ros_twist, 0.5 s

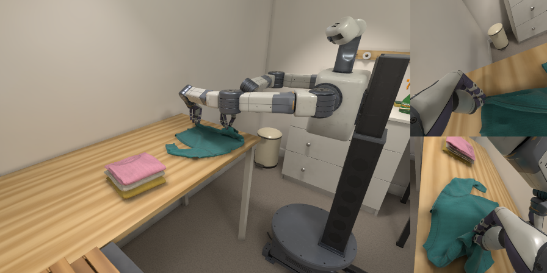R 474 219 863, -1 0 -100, 67 74 -1, 0, tips 14 40 125, 22 52 126, 4 52 125, -12 47 122, -28 49 109. L 712 176 818, 0 0 -100, -33 95 0, 0, tips 14 -41 124, 22 -51 126, 2 -47 124, -13 -47 122, -28 -49 109. Base. Camera -99 1161 1315, 55 -72 -42, -79 -61 1

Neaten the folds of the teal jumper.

right_twist: {linear: {x: 0.004, y: 0.075, z: -0.077}, angular: {x: 0.01, y: 0.00, z: -0.30}}
right_gripper: {position: 0.000}
right_thumb: {thumb_x: 0.000, thumb_y: 0.000, thumb_z: 0.000}
right_index: {index_x: 0.000, index_y: 0.000, index_z: 0.000}
right_middle: {middle_x: 0.000, middle_y: 0.000, middle_z: 0.000}
right_ring: {ring_x: 0.000, ring_y: 0.000, ring_z: 0.000}
right_little: {little_x: 0.000, little_y: 0.000, little_z: 0.000}
left_twist: {linear: {x: 0.000, y: 0.019, z: -0.021}, angular: {x: 0.00, y: 0.00, z: 0.00}}
left_gripper: {position: 0.000}
left_thumb: {thumb_x: 0.000, thumb_y: 0.000, thumb_z: 0.000}
left_index: {index_x: 0.000, index_y: 0.000, index_z: 0.000}
left_middle: {middle_x: 0.000, middle_y: 0.000, middle_z: 0.000}
left_ring: {ring_x: 0.000, ring_y: 0.000, ring_z: 0.000}
left_little: {little_x: 0.000, little_y: 0.000, little_z: 0.000}
cmd_vel: {linear: {x: 0.000, y: 0.000}, angular: {z: 0.000}}
